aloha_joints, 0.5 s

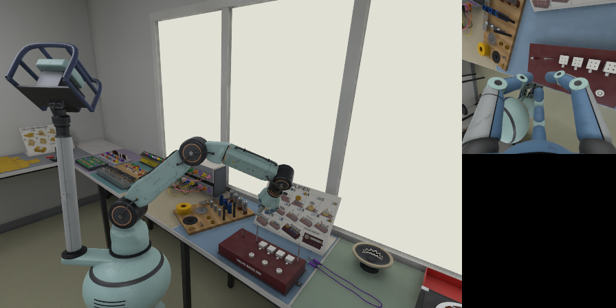R joints 93 41 69 35 88 53, 87 -551 271, 48 23 -85, -76 -37 -53, 25, tips 0 -20 146, 18 10 147, -18 10 146. Torso joints 284. Base. Camera -917 -444 857, 95 4 -31, 4 -100 2
[1.626, 0.720, 1.212, 0.609, 1.543, 0.930, 0.17, 0.000, -0.020, 0.146, 0.018, 0.010, 0.147, -0.018, 0.010, 0.146, 0.284, 0.000, 0.000, 0.000]

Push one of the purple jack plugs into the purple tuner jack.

[1.628, 0.724, 1.206, 0.609, 1.546, 0.930, 0.17, 0.000, -0.020, 0.146, 0.018, 0.010, 0.147, -0.018, 0.011, 0.146, 0.284, -0.047, -0.045, 0.050]
